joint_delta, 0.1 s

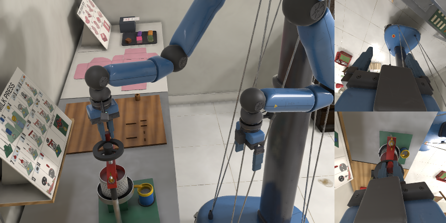R joints -19 39 67 0 -106 107, 623 -33 305, 0 0 -100, -100 -4 0, 19. L joints 0 -35 141 0 -106 0, 220 215 245, 0 0 -100, 0 -100 0, 94. Torso joints 830. Base. Camera 801 1038 1115, -29 -77 -57, -92 38 -5

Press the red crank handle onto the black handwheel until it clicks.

R501501485500513499481 L500503498500498500500 B500500500
